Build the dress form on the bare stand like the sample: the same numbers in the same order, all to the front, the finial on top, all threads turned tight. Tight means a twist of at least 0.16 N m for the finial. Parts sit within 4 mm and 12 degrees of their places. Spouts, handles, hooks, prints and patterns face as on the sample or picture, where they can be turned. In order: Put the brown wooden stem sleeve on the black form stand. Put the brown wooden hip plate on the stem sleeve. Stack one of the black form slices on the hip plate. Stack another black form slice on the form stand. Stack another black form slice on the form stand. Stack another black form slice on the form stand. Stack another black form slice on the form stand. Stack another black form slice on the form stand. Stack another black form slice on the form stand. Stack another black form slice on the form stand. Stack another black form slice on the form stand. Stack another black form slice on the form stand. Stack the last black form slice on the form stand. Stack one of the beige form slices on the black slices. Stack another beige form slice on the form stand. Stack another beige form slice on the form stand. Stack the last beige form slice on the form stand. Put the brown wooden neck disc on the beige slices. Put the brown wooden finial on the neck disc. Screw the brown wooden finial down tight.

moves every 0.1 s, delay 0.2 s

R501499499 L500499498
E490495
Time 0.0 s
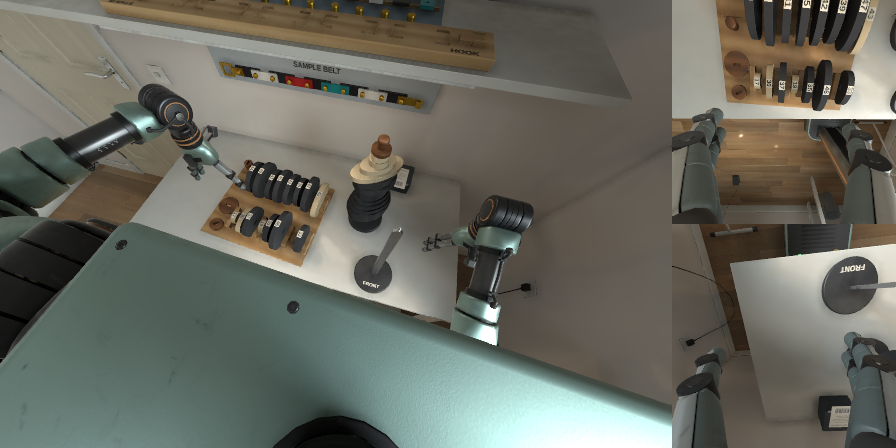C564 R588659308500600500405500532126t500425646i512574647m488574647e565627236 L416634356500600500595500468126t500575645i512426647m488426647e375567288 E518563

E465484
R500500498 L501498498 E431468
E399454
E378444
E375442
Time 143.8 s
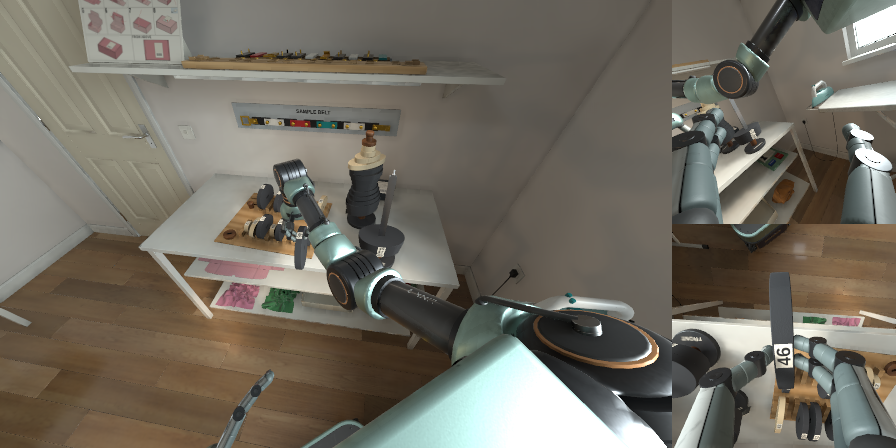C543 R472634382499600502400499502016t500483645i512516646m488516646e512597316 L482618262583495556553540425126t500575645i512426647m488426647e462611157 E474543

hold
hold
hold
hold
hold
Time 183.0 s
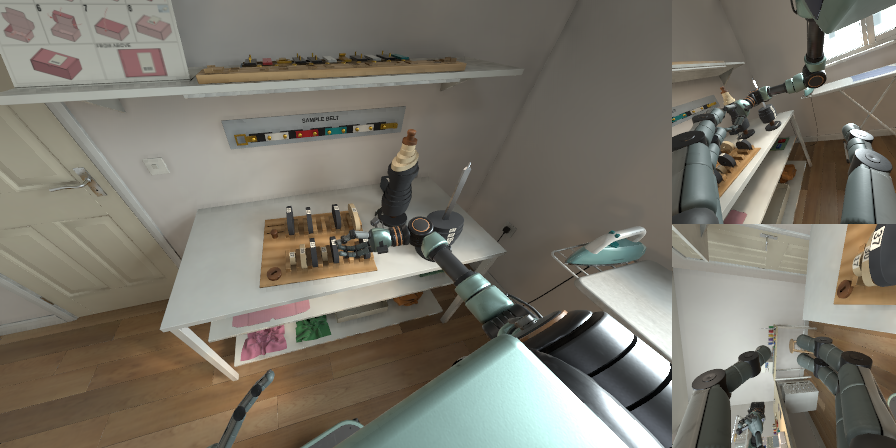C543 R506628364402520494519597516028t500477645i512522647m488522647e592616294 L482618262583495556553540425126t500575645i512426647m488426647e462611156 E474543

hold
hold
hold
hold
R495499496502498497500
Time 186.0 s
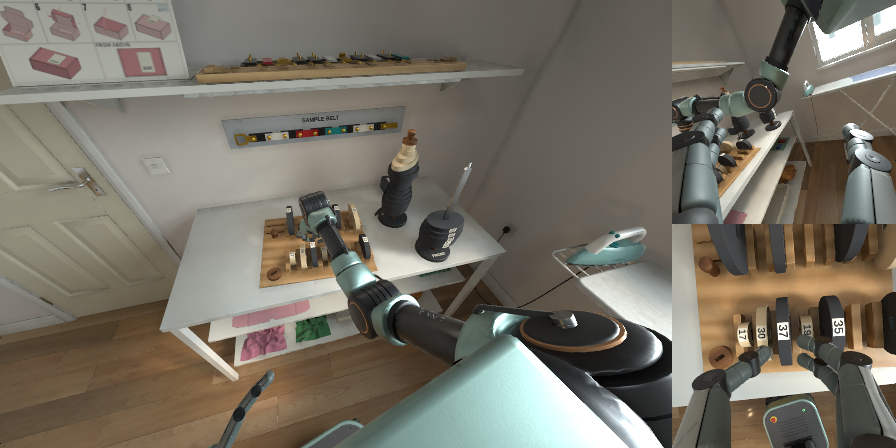C543 R480653396492594533599503515028t500477645i512522647m488522647e524612308 L482618262583494556553540425126t500575645i512426647m488426647e463611156 E474543

R502500499500500500500
hold
R501499499
hold
R501504499
R501514498500499499500
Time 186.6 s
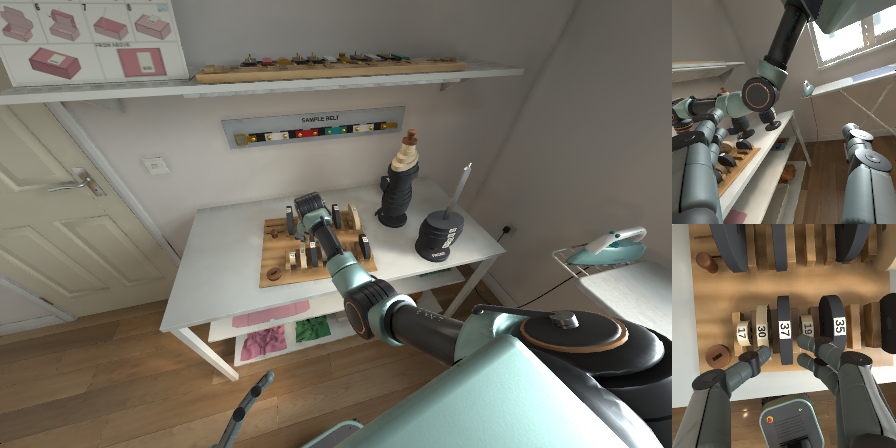C543 R480654396493594534599501516028t500477645i512522647m488522647e521611307 L482618262583495556553540425126t500575645i512426647m488426647e463611156 E474543

R502524498
R502531498501499499500
R502530499
R501524499
R500514499500500500500
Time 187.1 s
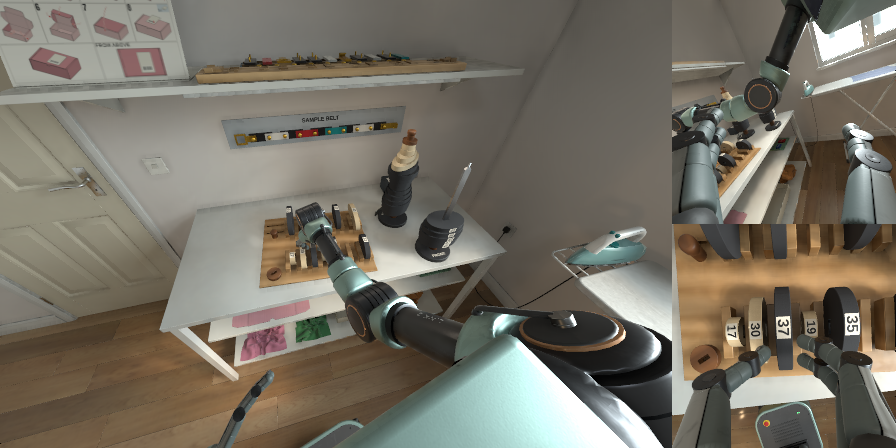C543 R480665395495594534599500517028t500477645i512522647m488522647e522612306 L482618262583495556553540425126t500575645i512426647m488426647e463611156 E474543

hold
hold
hold
R501501499t500504500i500494499m500495500
R501502499
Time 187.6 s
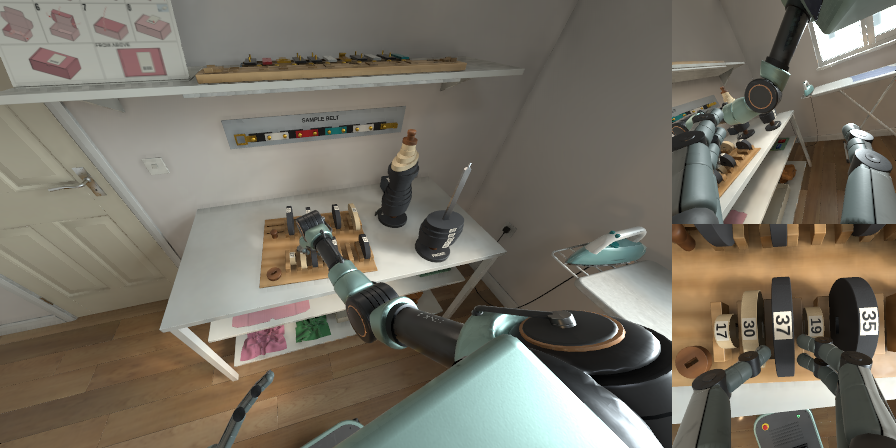C543 R480670395495594534599500517028t500477645i512522647m488522647e522613306 L482618262583495556553540425126t500575645i512426647m488426647e463611156 E474543

Rt500504500i500494500m500495500
Rt500504500i500495500m500495500
Rt500499500i500501500m500495500
Rt500501500i500499500m500499500
Rt500512496i500491497m500492497
R500498500t500523490i500482493m500485493
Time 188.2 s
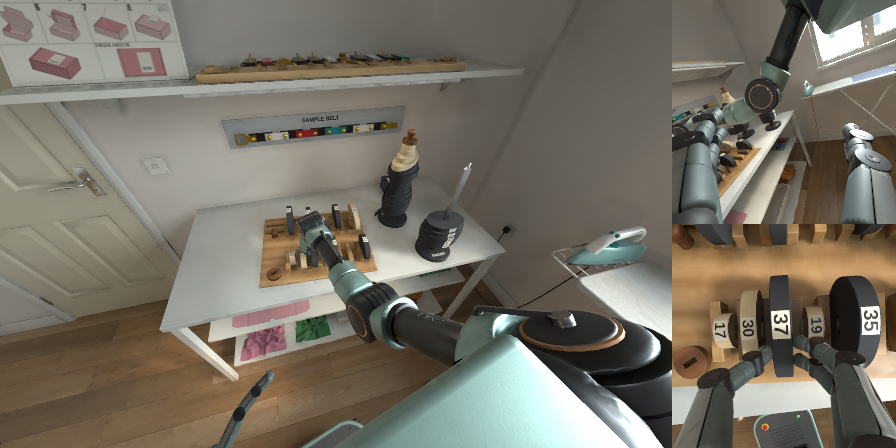C543 R480671395495594534599500517020t500480646i512517647m488517647e522613306 L482618262583495556553540425126t500575645i512426647m488426647e463611156 E474543

R500489500t500529485i500477490m500479490
R500476499m500479490
R500462499i500477489m500478490
R501453500501499501500
R505450508503497501500t500527486
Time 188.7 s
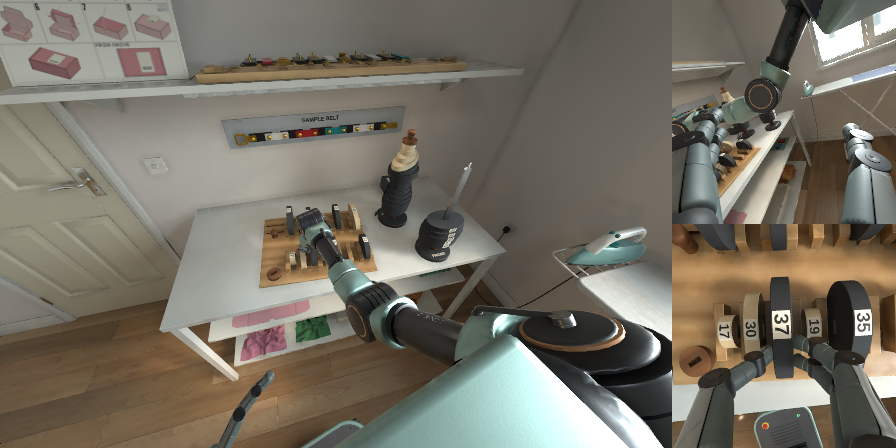C543 R480668395495594534599500517016t500482645i512515646m488515646e522613306 L482618262583495556553540425126t500575645i512426647m488426647e463611155 E474543

R510452516506495501500
R515456526509492502500
R518460531511489502500
R519463532512487501500
R519463530513487501500
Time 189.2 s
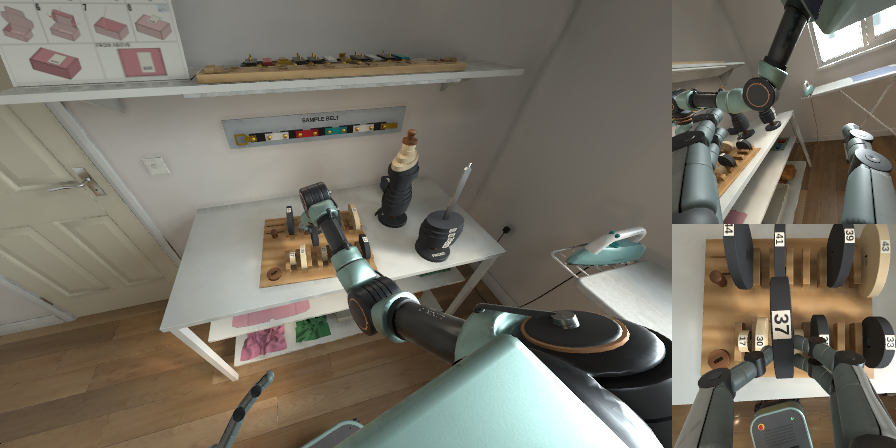C543 R483642402490591541597500524016t500483645i512515646m488515646e525611310 L482618262583494556553540425126t500575645i512426647m488426647e463611156 E474543

R519463527514487501500
R519464524514486500500
R518465522515486499500
R517466519514487498500
R516467516514487498500
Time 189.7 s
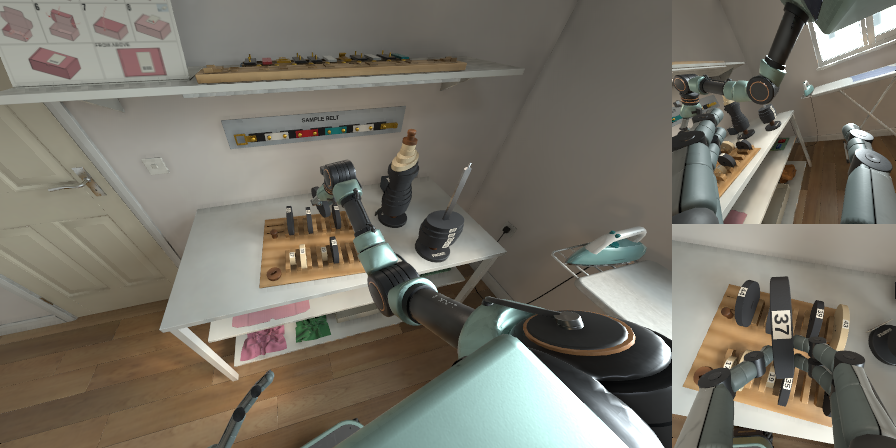C543 R493623418477579557588492546016t500483645i512515646m488515646e536608318 L482618262583495556553540425126t500575645i512426647m488426647e463611156 E474543

R515467514514487497500
R515468512514488497500
R514468510515488497500
R514469508515488496500
R513470506515488495500
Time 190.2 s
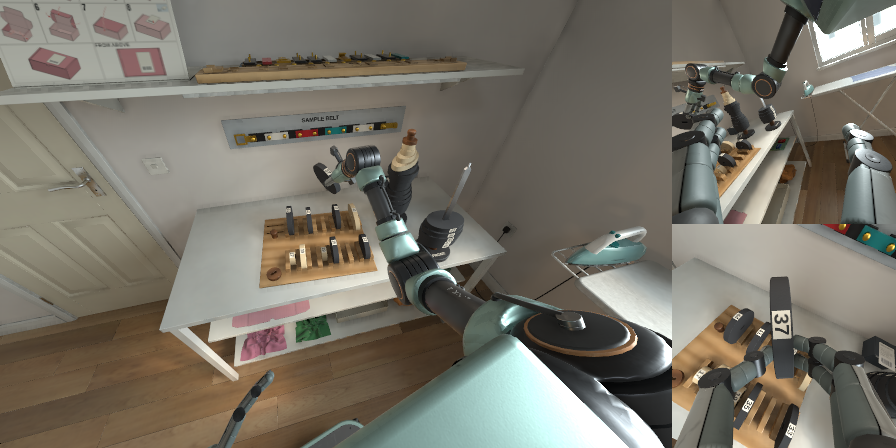C543 R501606427465564568574474562016t500483645i512515646m488515646e547606322 L482618262583495556553540425126t500575645i512426647m488426647e463611155 E474543

R512471504515488495500
R512472502515488495500
R512472501515489495500
R511473500515489495500
R510475498515489494500
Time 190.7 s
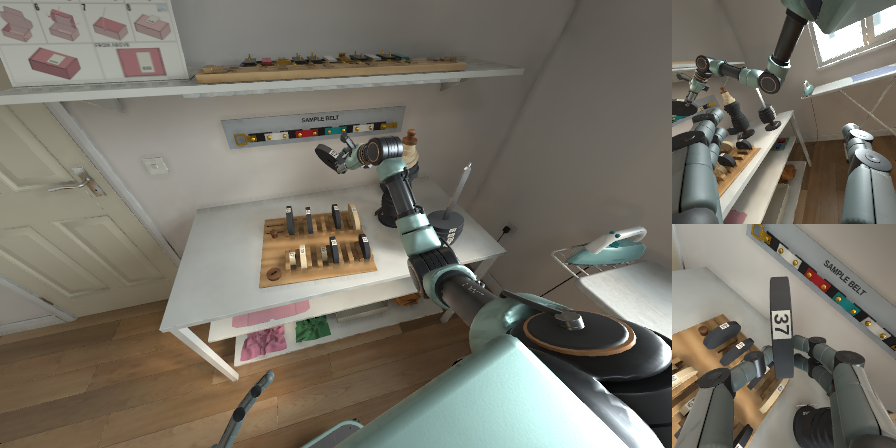C543 R507590431454548575557451566016t500483645i512515646m488515646e558604324 L482618262583495556553540425126t500575645i512426647m488426647e463611155 E474543

R509477497515489494500
R509477496515490494500
R509477494515490494500
R508480493515490494500
R508481492516490494500
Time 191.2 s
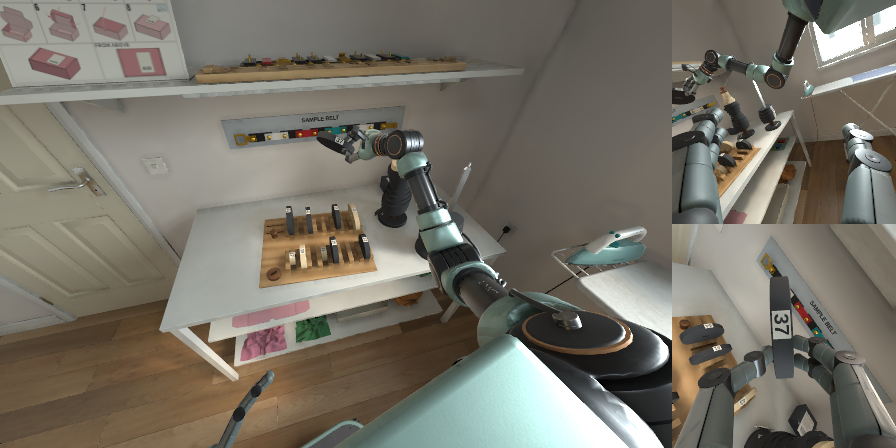C543 R513577431444533576537428559016t500483645i512515646m488515646e569601324 L482618262583495556553540425126t500575645i512426647m488426647e462611155 E474543

R507482491516491494500
R507484490516491495500
R507487490515491495500
R506489490514492495500
R504492491511494496500
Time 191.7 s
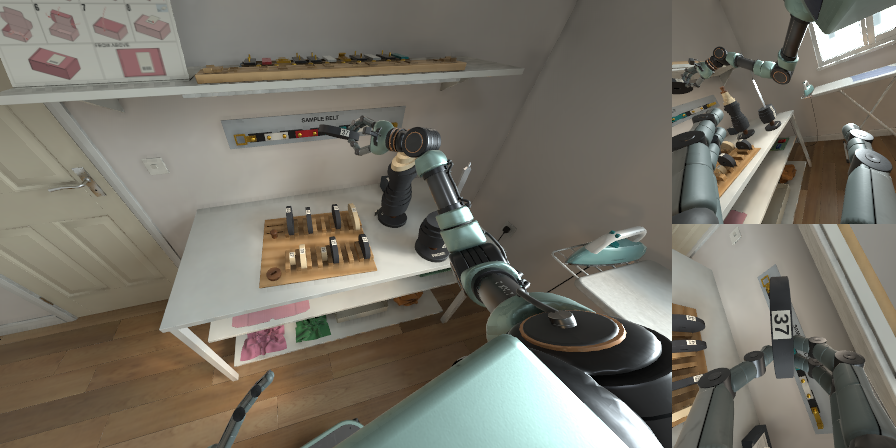C543 R516568427435520573521412543016t500483645i512515646m488515646e580599322 L482618262583495556553540425126t500575645i512426647m488426647e462611156 E474543

R503495493508496497500
hold
R500498498502499500500
hold
hold
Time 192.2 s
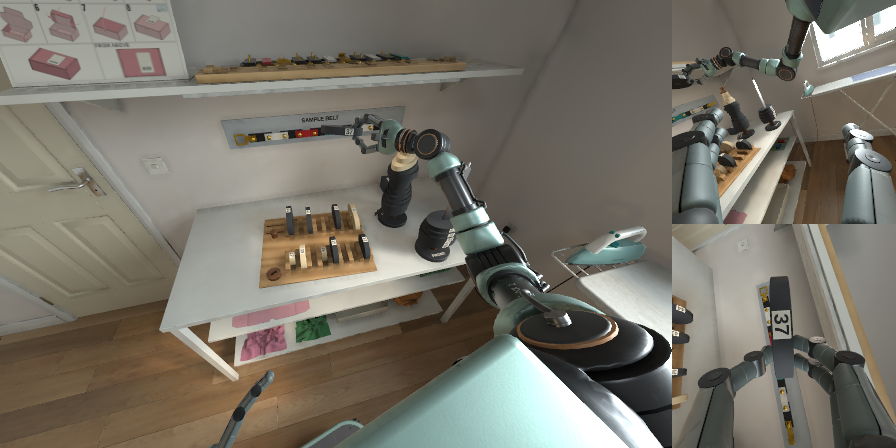C543 R519565424428511569510404526016t500483645i512515646m488515646e586598320 L482618262583495556553540425126t500575645i512426647m488426647e462611156 E474543

hold
hold
R499499497
hold
hold
hold
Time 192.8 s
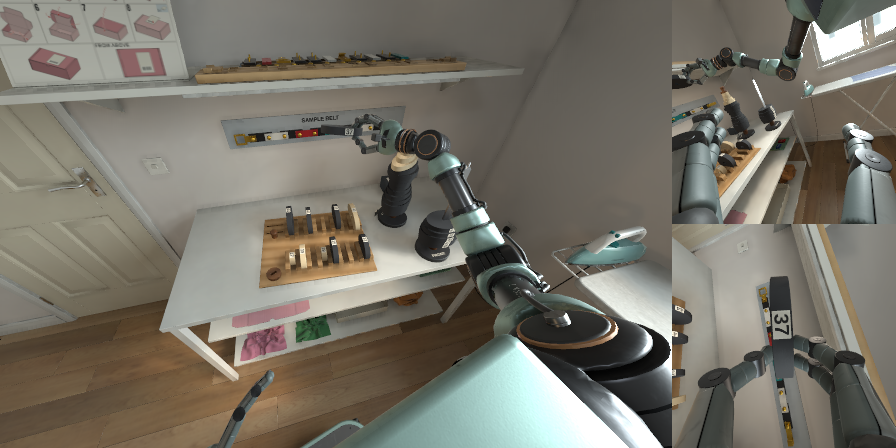C543 R519564424428510568510404526016t500483645i512515646m488515646e586598320 L482618262583495556553540425126t500575645i512426647m488426647e462611156 E474543

B500497496
B499487483
B497473466
R506500500 B495460450
B493450439
R510501501 B492448435
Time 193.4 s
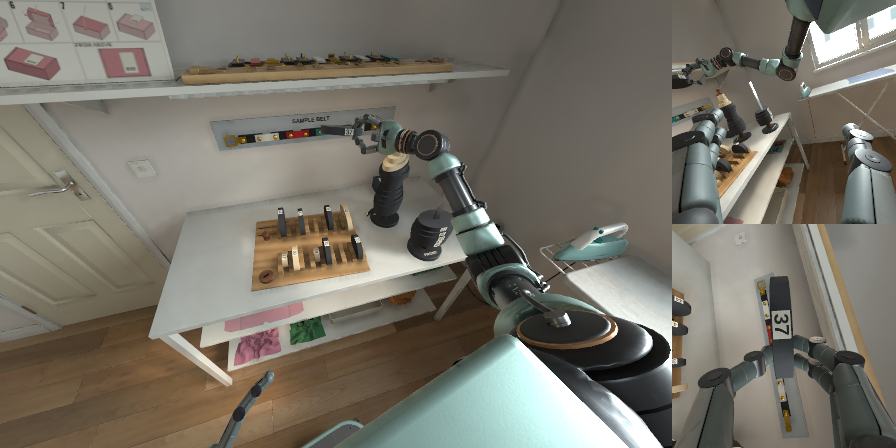C543 R519564424428511568510404525016t500483645i512515646m488515646e592598320 L483618262583494556553540425126t500575645i512426647m488426647e465611158 E474543

B493450437
B494456444
B495467458
B497480473
hold
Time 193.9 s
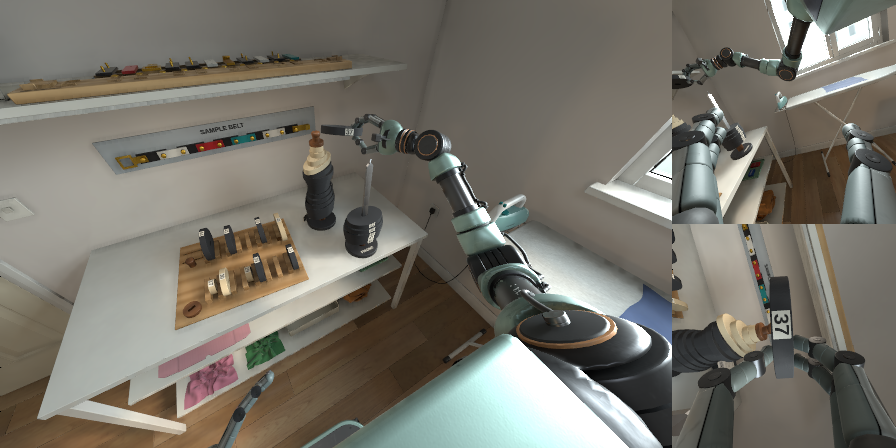C543 R518565423428510568511404526016t500483645i512515646m488515646e584598318 L481618261583495556553540425126t500575645i512426647m488426647e460611154 E474543

hold
hold
hold
hold
hold
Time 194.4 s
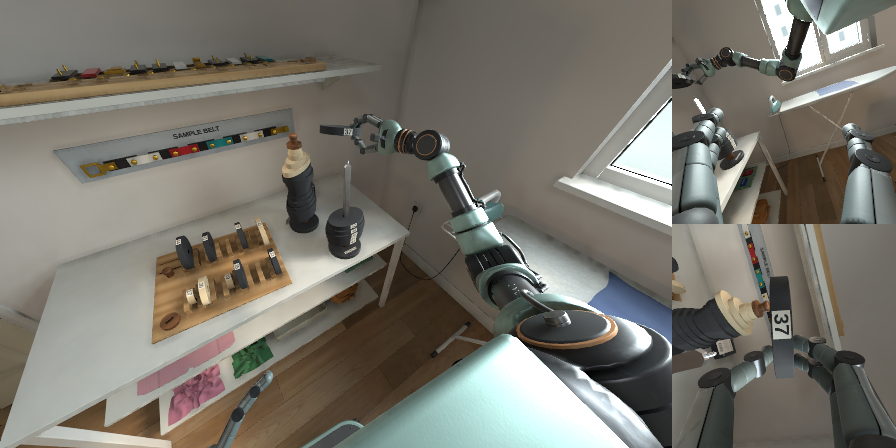C543 R518564423428511568510404526016t500483645i512515646m488515646e586598320 L482618262583495556553540425126t500575645i512426647m488426647e461611155 E474543

hold
hold
hold
hold
R501498496503499499500
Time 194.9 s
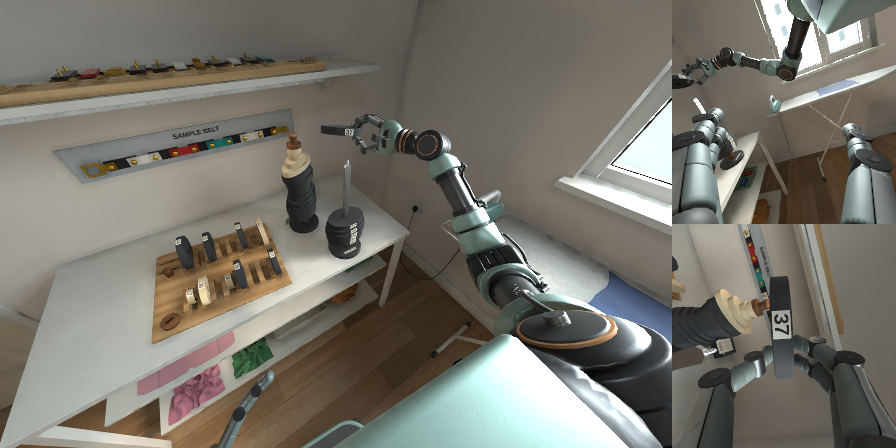C543 R518565423428510568510404526016t500483645i512515646m488515646e586598319 L482618262583495556553540425126t500575645i512426647m488426647e462611156 E474543

R504498494506497498500
R506499492510496497500
R507502490513495496500
R508509488514495496500
R508515489512495496500
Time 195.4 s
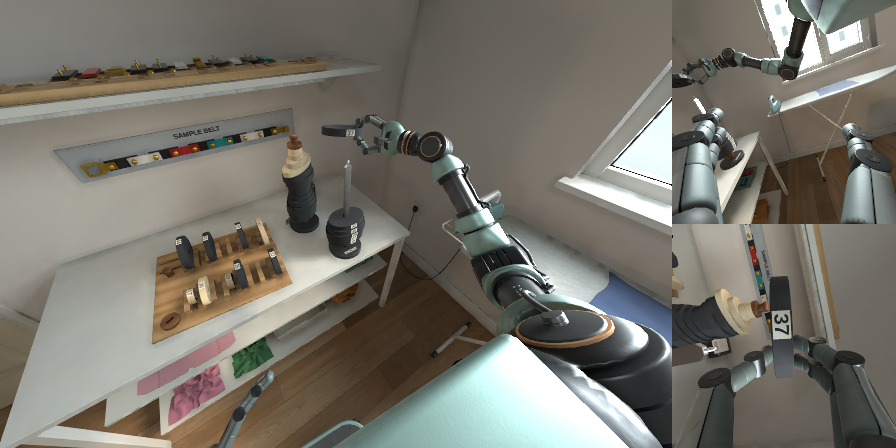C543 R520564422426507567507402518016t500483645i512515646m488515646e589597318 L482618262583495556553540425126t500575645i512426647m488426647e462611156 E474543

R507518492509497497500
R505515495505498499500
R502509496
hold
hold
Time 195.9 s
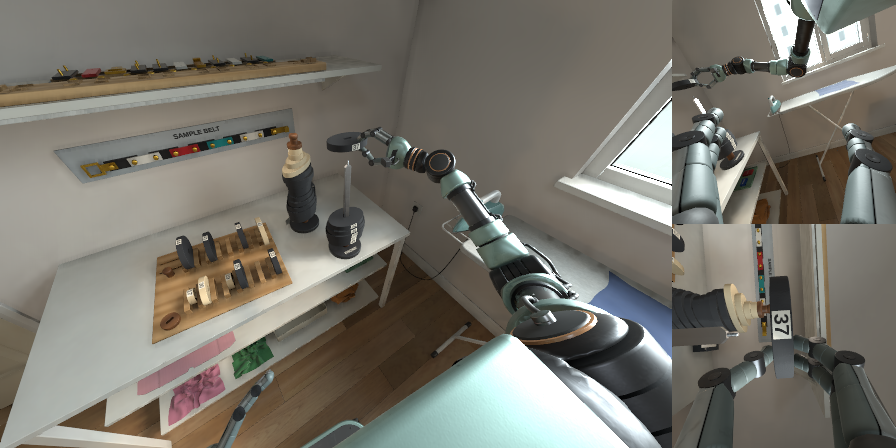C543 R523572418421500562500400500016t500483645i512515646m488515646e597598312 L482618262583495556553540425126t500575645i512426647m488426647e462611156 E474543

R499498498
R500500499
R501508500501500500500
R501517500
R501521500501500501500
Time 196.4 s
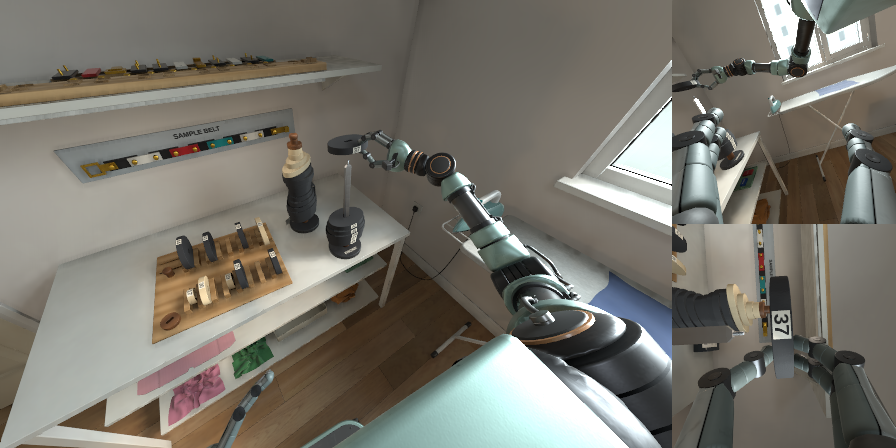C543 R524573418421500562500400500016t500483645i512515646m488515646e597598311 L482618262583495556553540425126t500575645i512426647m488426647e462611156 E474543

R501519500501499502500
R501511500
R500503499501500500500
hold
hold
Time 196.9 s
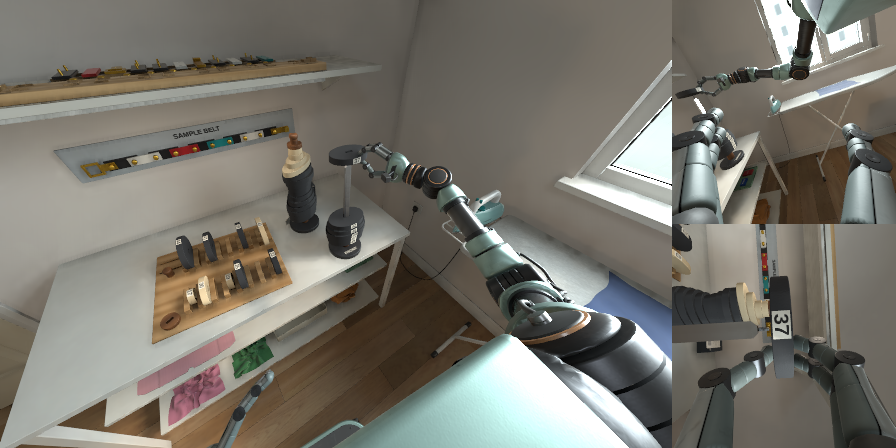C543 R524582418421497561502400498016t500483645i512515646m488515646e595602309 L482618262583495556553540425126t500575645i512426647m488426647e462611156 E474543

R500500498
R500502498
R500505498
R499508498
R499510499
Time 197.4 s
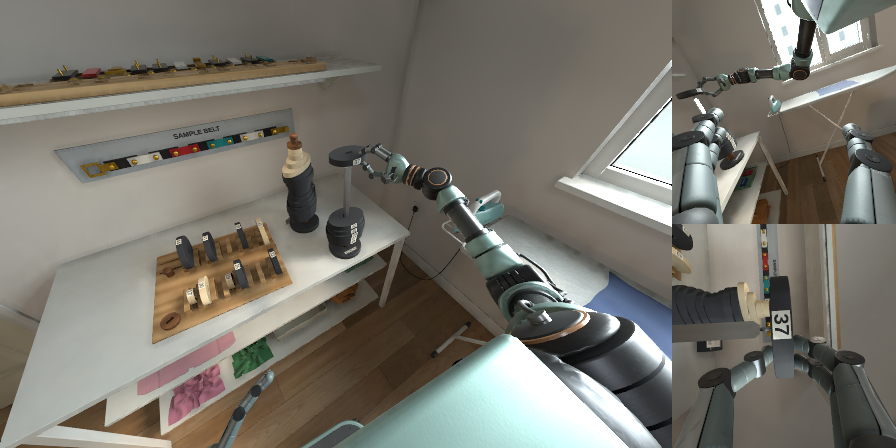C543 R524583418421497561502400498016t500483645i512515646m488515646e595602309 L482618262583495556553540425126t500575645i512426647m488426647e462611156 E474543

R499510499
R500508498
R500506498
R500506498
R499506498
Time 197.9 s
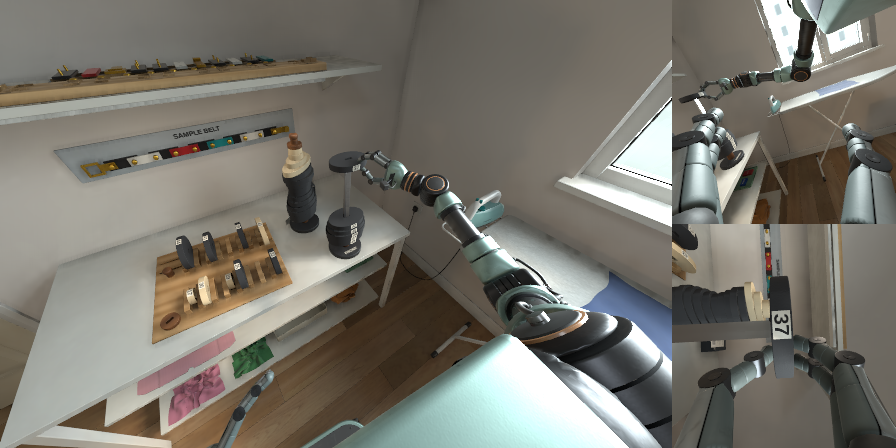C543 R524589418421497561502400498016t500483645i512515646m488515646e594604308 L482618262583495556553540425126t500575645i512426647m488426647e462611156 E474543

hold
hold
hold
R500509499
R500521499
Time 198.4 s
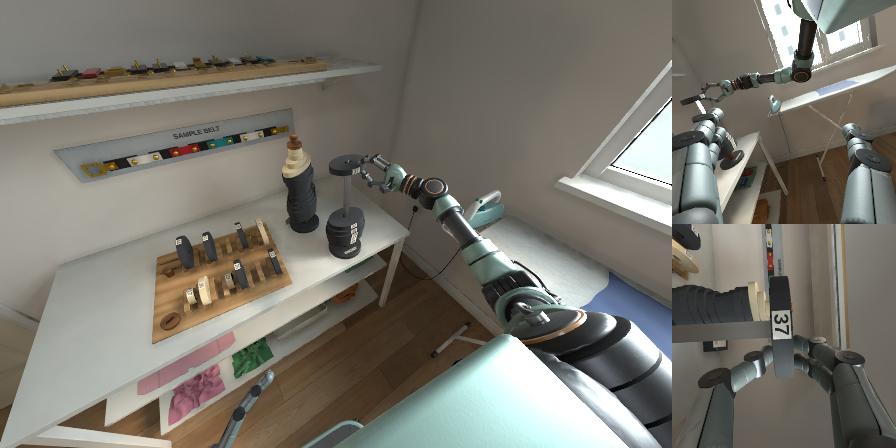C543 R524591418421497561502400498016t500483645i512515646m488515646e594605307 L482618262583495556553540425126t500575645i512426647m488426647e462611156 E474543

R499533498
R500541498
R500546498
R500547498
R499547499
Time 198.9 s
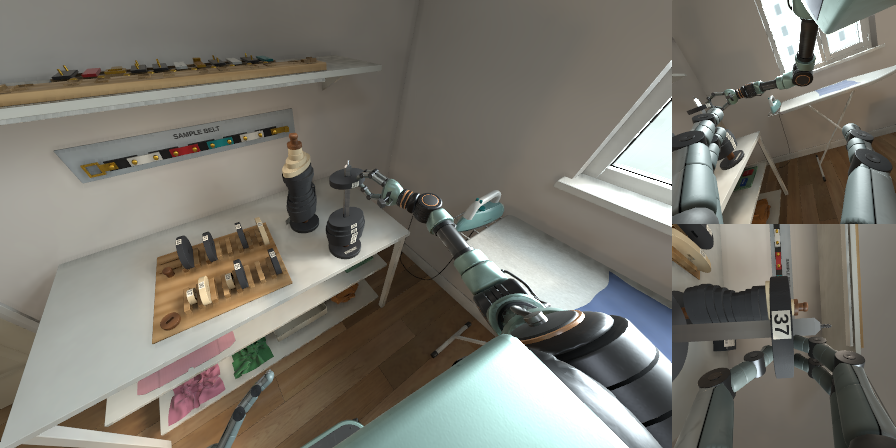C543 R525607418421497561502400498016t500483645i512515646m488515646e590609306 L482618262583495556553540425126t500575645i512426647m488426647e462611156 E474543

R500546499499500500500
R500540498
R500532498500500500500
R500523498
R500515498
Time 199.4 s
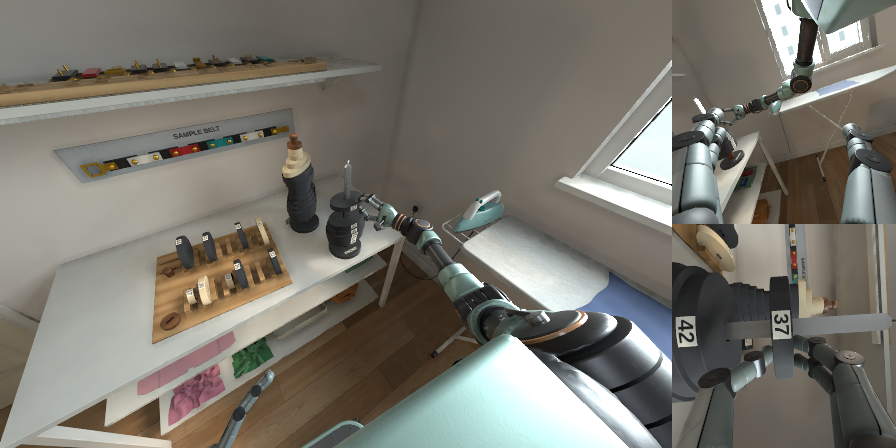C543 R524631418421497561502400499016t500483645i512515646m488515646e581615305 L482618262583495556553540425126t500575645i512426647m488426647e462611156 E474543

R500506498
hold
hold
R500498499t500520491i500482492m500483493
R501498499t500507498i500493498m500494498
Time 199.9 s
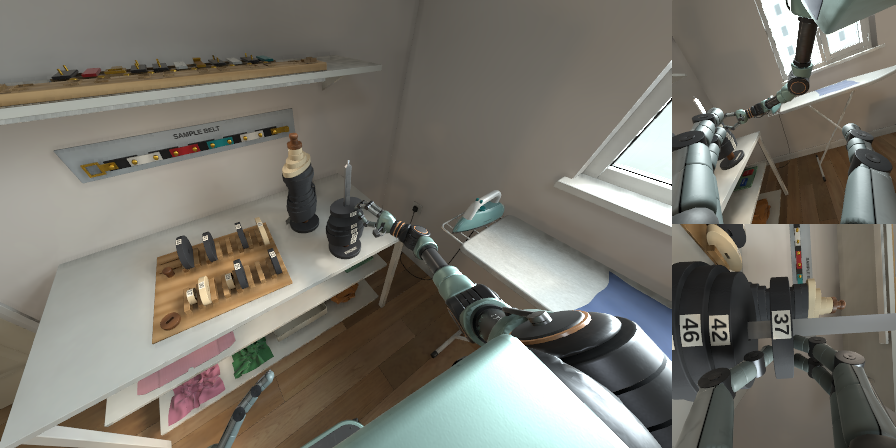C543 R524637418421497561502400498016t500483645i512515646m488515646e577616306 L482618262583495556553540425126t500575645i512426647m488426647e462611156 E474543

R504500496t500499500i500501500m500501500
R506503494t500498500i500502500m500502500
R508506493t500497500i500503500m500503500
R509507492i500503500m500503500
R508506493t500498500i500503500
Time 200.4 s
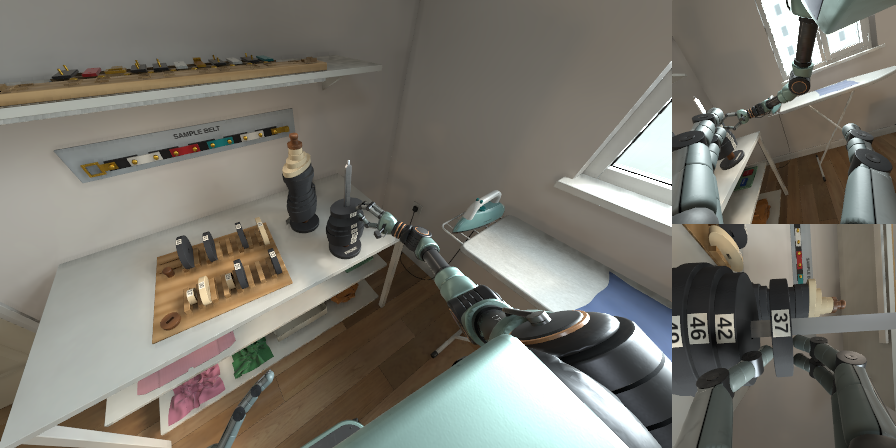C543 R526638417421497561502400499021t500480645i512517647m488518647e578616306 L482618262583495556553540425126t500575645i512426647m488426647e463611156 E474543

R507506494
R506507494i500503500m500502500
R505507494m500502500
R508504492m500502500
R514500488t500499500
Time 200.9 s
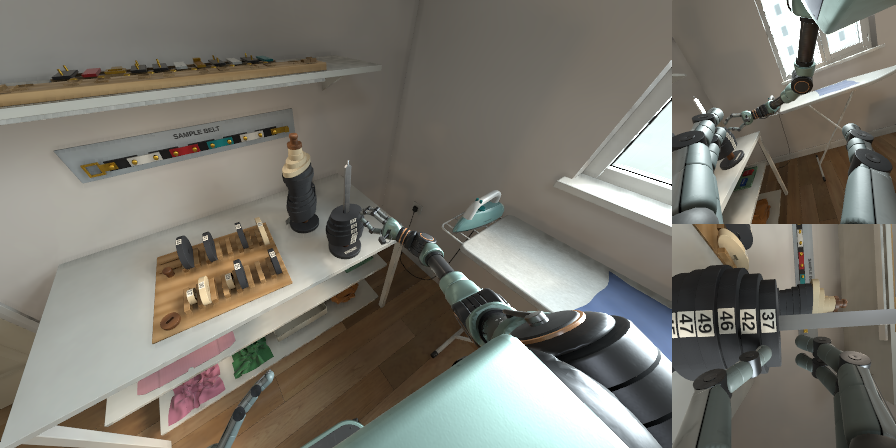C543 R530642414421497561502400499026t500477645i512521647m488521647e580616304 L482618262583495556553540425126t500575645i512426647m488426647e462611156 E474543

R520495482
R521491477499499501500
R505490474494496504500
R485490474489493507500
R471493476485492508500
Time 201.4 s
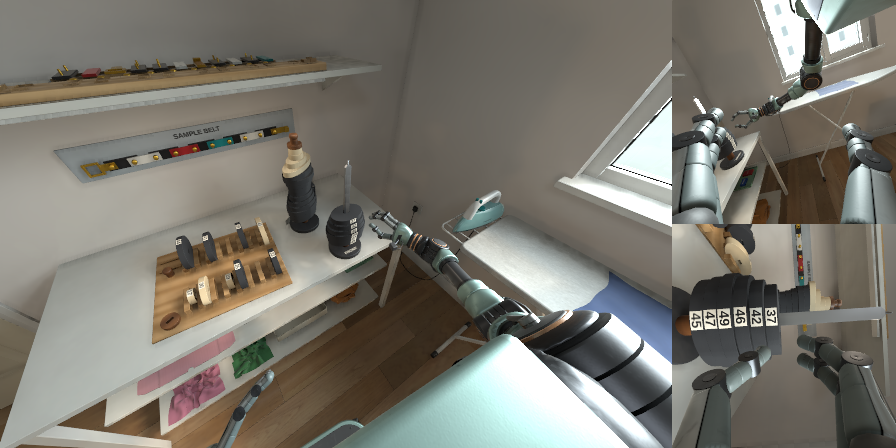C543 R538641406420498560503400501029t500477645i512522647m488522647e589616297 L482618262583495556553540425126t500575645i512426647m488426647e462611156 E474543

R465495479484492507500
R464497481484492506500
R463497483483492506500
R464498484482493505500
R465498485482493504500
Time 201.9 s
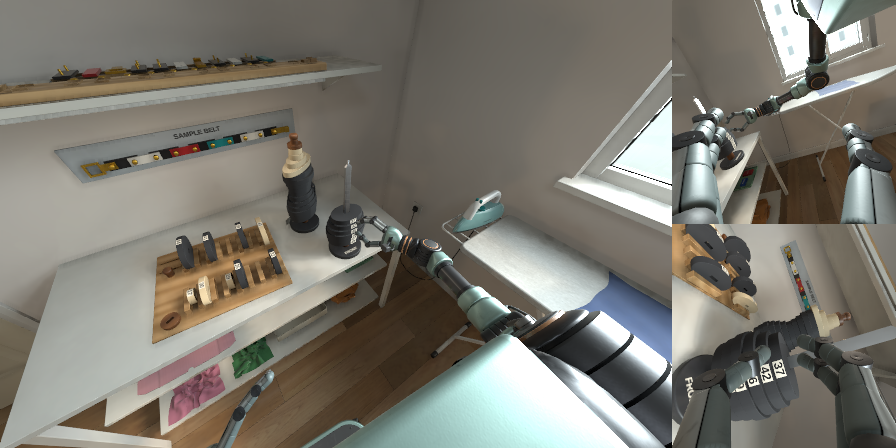C543 R522639395413502549514405529029t500477645i512522647m488522647e591618291 L482618262583495556553540425126t500575645i512426647m488426647e462611156 E474543

R466500487481494503500
R466501488481495502500
R467502490480497501500
R469502492480498500500
R471503494480499499500
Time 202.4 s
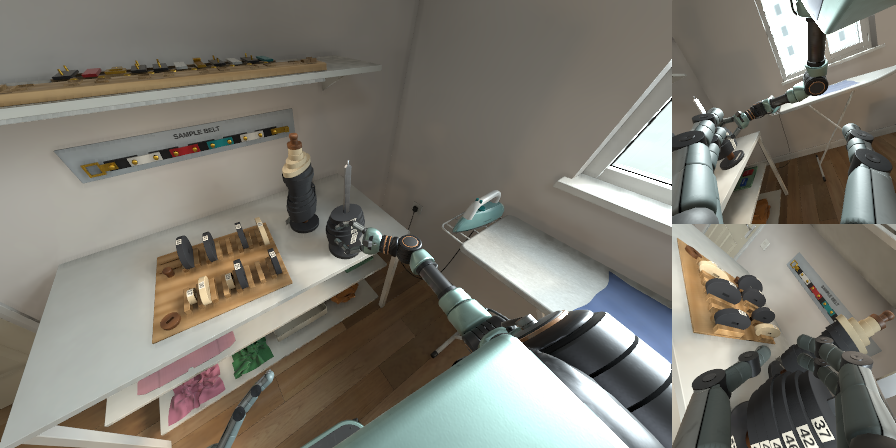C543 R503640388408511537515422560029t500477645i512522647m488522647e583622291 L482618262583495556553540425126t500575645i512426647m488426647e462611156 E474543

R472504495480500498500
R474506497480502497500
R477506499481503496500
R479506501481504496500
R481507501482505495500
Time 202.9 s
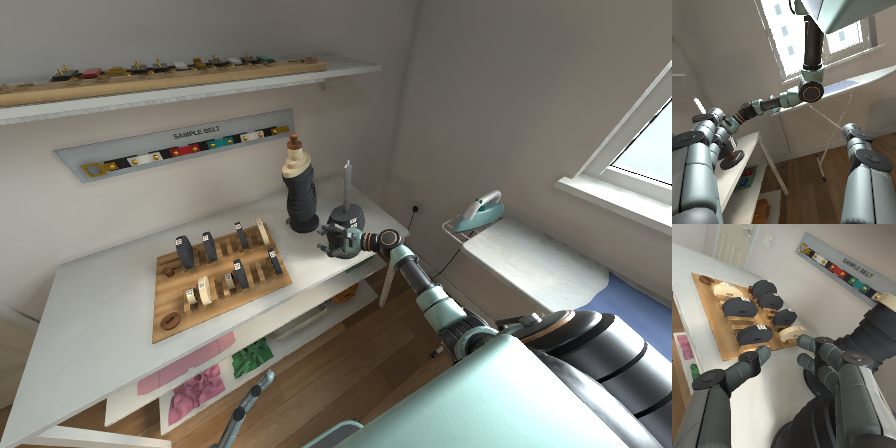C543 R490642386408524531514445582029t500477645i512522647m488522647e572625293 L482618262583495556553540425126t500575645i512426647m488426647e462611156 E474543

R482508502482507494500
R484508503482508494500
R486508504483509494500
R487507505484510494500
R489507505485511493500
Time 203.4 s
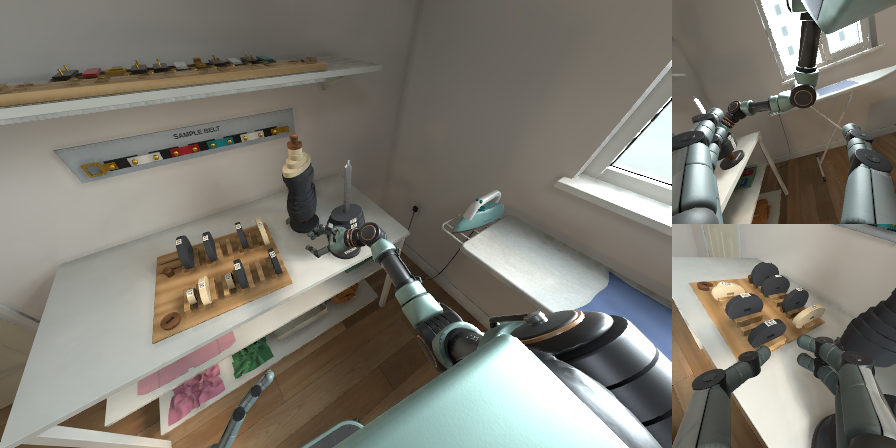C543 R479648387415544529521476595029t500477645i512522647m488522647e560626296 L482618262583495556553540425126t500575645i512426647m488426647e463611156 E474543

R491507505485511493500
R493506505486512493500
R493506505486512492500
R495505505487513492500
R496505505488514492500
